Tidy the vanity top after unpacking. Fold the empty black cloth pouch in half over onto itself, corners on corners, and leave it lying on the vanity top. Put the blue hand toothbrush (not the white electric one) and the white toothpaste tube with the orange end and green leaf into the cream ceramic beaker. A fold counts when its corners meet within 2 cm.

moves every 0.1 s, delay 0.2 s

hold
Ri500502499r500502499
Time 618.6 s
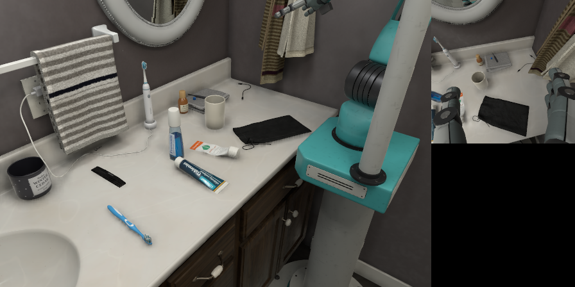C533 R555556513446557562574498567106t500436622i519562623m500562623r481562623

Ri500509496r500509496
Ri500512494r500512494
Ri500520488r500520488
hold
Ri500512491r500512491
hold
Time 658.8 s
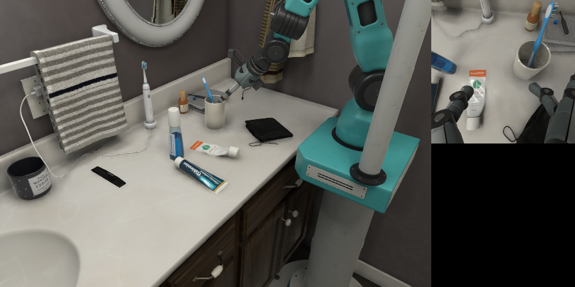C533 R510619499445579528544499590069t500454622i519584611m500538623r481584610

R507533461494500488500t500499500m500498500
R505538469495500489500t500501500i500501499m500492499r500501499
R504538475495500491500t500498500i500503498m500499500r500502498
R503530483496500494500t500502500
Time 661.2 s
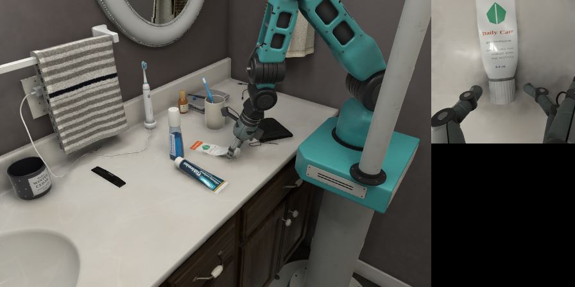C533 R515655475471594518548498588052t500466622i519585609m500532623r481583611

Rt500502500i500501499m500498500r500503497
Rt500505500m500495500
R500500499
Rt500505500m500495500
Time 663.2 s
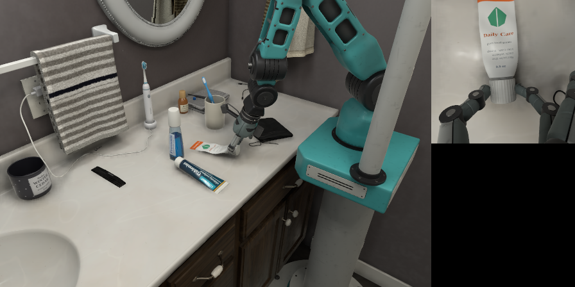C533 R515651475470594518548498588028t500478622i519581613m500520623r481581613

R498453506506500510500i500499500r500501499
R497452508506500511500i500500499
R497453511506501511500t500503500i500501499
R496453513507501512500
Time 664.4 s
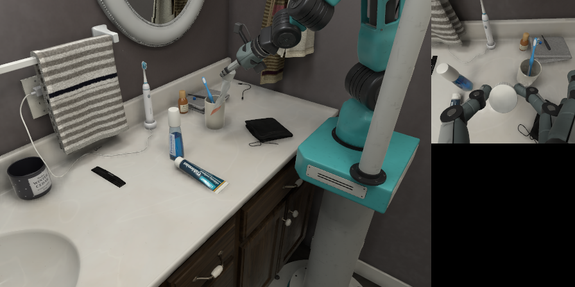C533 R508594494440566545558499581027t500478622i519579614m500520623r481580614

R491487532486508484500
R491493532485507484500
R491500531484507484500
R492504529484507484500
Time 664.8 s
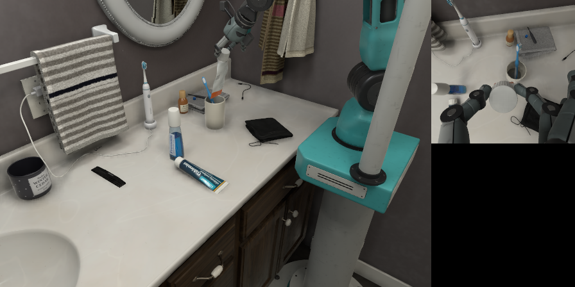C533 R504585507460583539569499573027t500478622i519579614m500520623r481580614

R493507527484505485500
R494509524485503486500
R496508517489502490500
R497506510493501493500
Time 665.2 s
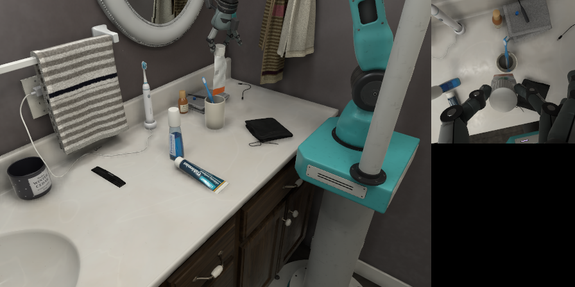C533 R501586520485597520575498566027t500478622i519579614m500520623r481580614

R499503504496500497500
hold
R500499500
hold
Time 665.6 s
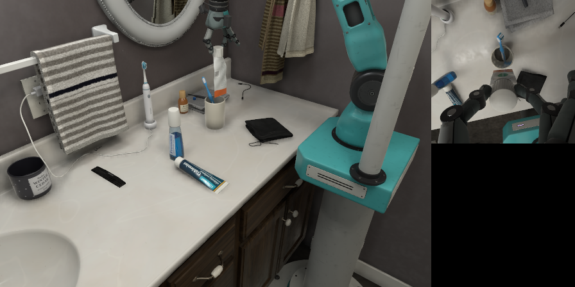C533 R499589525496600508576498565027t500478622i519579614m500520623r481580614

R500500500
hold
R499503501502500502500
R498507502504500503500
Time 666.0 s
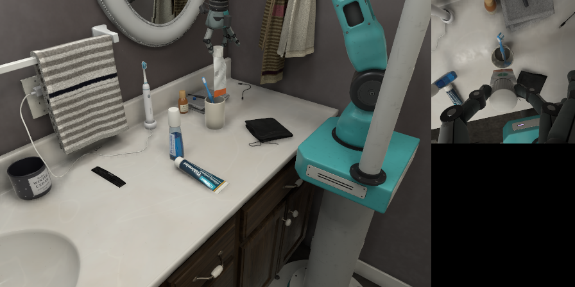C533 R499589525496600508576498565027t500478622i519579614m500520623r481580614

R498512503505500504500
R498516503505500504500
R499520501504500503500
R500524500
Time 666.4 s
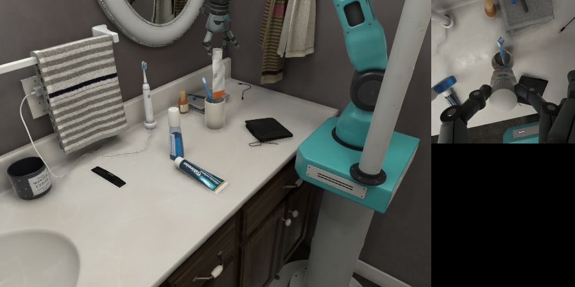C533 R499592526492599512576498565027t500478622i519579614m500520623r481580614

R500527500
R500528500
R501526499
R501522499
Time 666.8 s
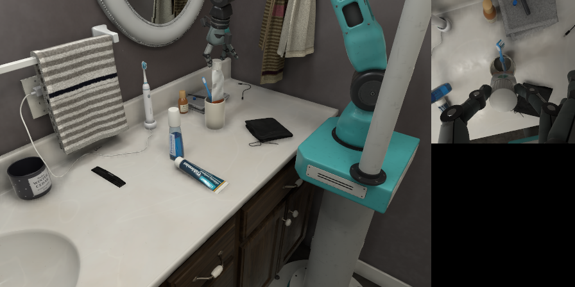C533 R498602526489598516576498565027t500478622i519579614m500520623r481580614

R500520500
R500518500
R500517500
R500517500
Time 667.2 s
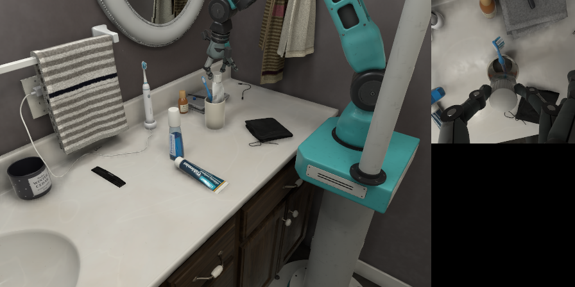C533 R499612526490598516576498565027t500478622i519579614m500520623r481580614

R500512500
R500508500
hold
R500501500
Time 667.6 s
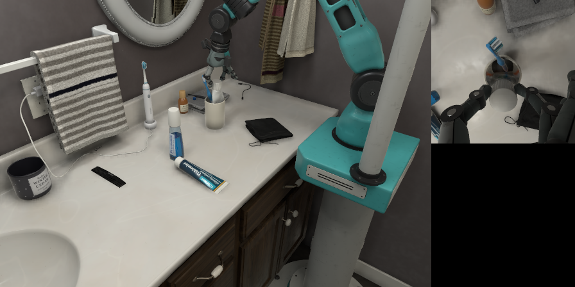C533 R499619526490598516576498565027t500478622i519579614m500520623r481580614

hold
hold
Rt500501500m500498500r500502499
Rt500500501m500499500r500501500
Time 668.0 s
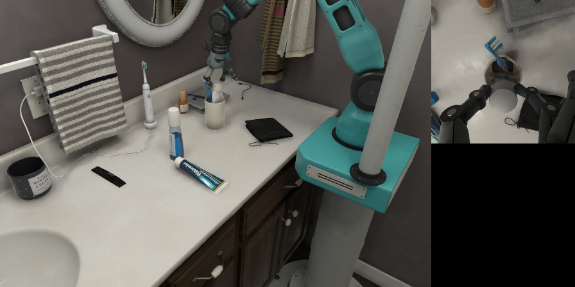C533 R499620526489598516576498565027t500478622i519579614m500520623r481580614

Rt500499500m500501500
hold
Rt500499500m500501500
Rt500498500m500502500
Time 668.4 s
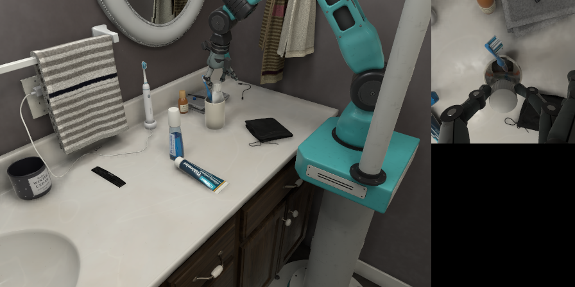C533 R499620526490598516576498565028t500477623i519579614m500520623r481580614

Rt500495500m500505500
Rt500492499i500504497m500508500r500504497
Rt500490499i500505496m500510500
Rt500489499i500505496m500512500
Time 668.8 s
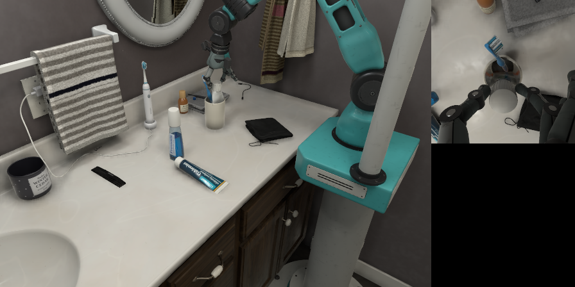C533 R499620526490598516576498565032t500476623i519579614m500523623r481579615

Rt500489500i500504497m500511500r500504497
Rt500492500r500504497
Ri500502499
Rr500503497
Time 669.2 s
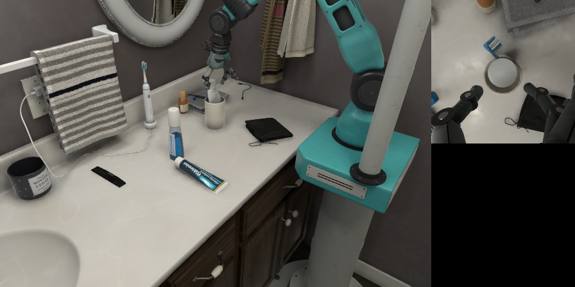C533 R499620526490598516576498565055t500465622i519584610m500534624r481582612

hold
hold
hold
hold
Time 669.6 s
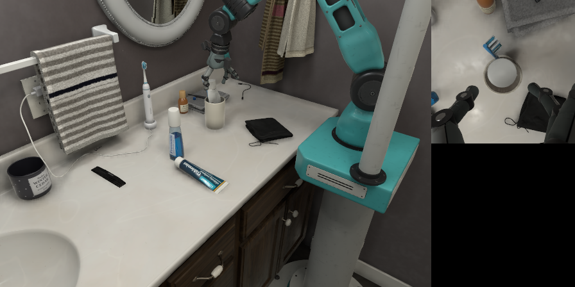C533 R499620526489598516576498565063t500461622i519586609m500538623r481585609

R501496500
R502490499
R505481497501500501500
R510471495503500503500
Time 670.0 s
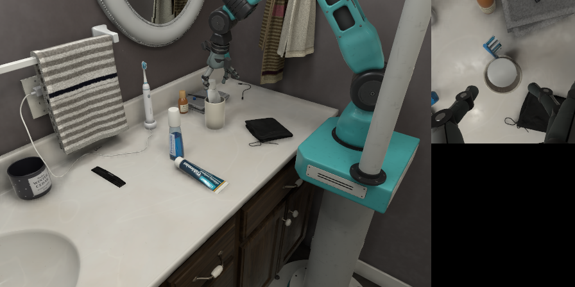C533 R499620526490598516576498565063t500460622i519586609m500538623r481586608

R517464491505500505500
R525464486507500507500
R532467483509500508500
R536473481511500510500
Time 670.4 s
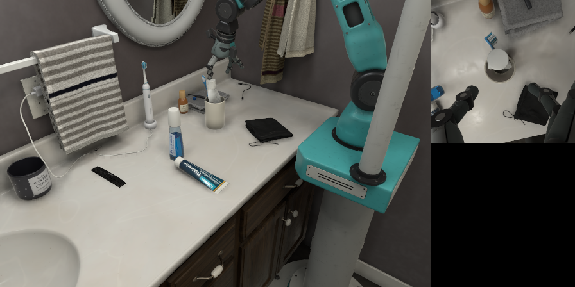C533 R503608524485597520576498565063t500460622i519586609m500538623r481586608

R538479480512500511500
R537484480511500510500
R530489484509500508500
R521494489506500505500
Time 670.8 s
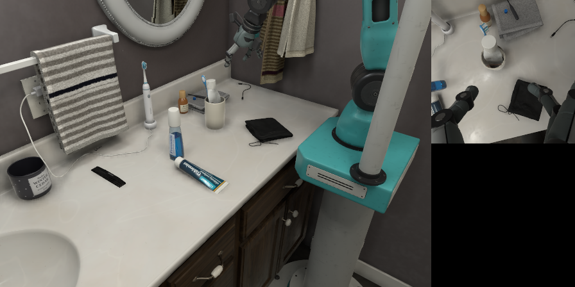C533 R518595516471589535576499565063t500460622i519586609m500538623r481586608

R512497494504500503500
hold
hold
hold
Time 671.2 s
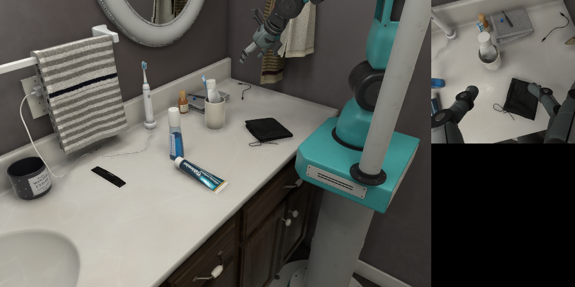C533 R528592511463582544576500565063t500460622i519586609m500538623r481586608

R500500500
hold
hold
hold
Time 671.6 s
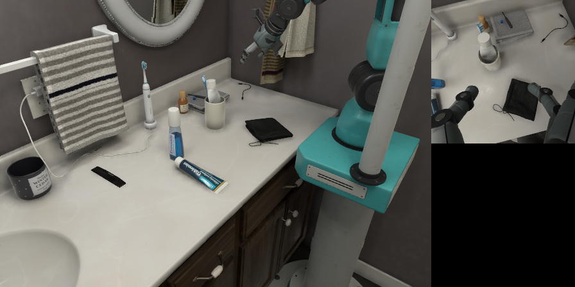C533 R528591511463582544576500565063t500460622i519586609m500538623r481586608

hold
hold
hold
hold
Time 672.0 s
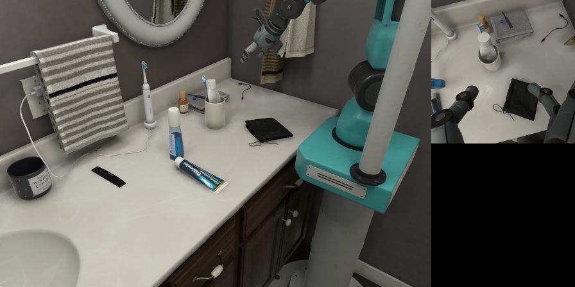C533 R528591511463582544576500565063t500460622i519586609m500538623r481586608

hold
hold
hold
hold
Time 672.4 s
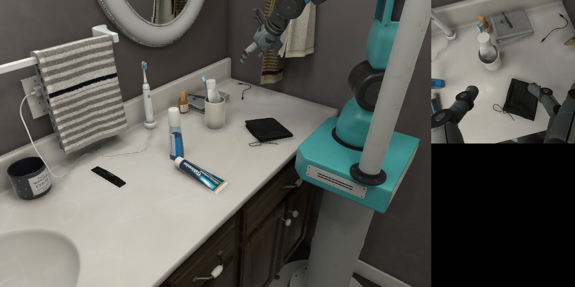C533 R528591511463582544576500565063t500460622i519586609m500538623r481586608

hold
hold
hold
hold
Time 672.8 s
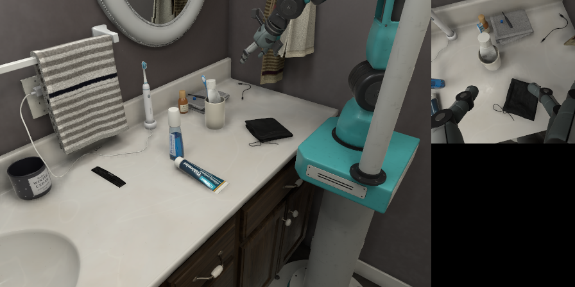C533 R528591511463582544576500565063t500460622i519586609m500538623r481586608

done
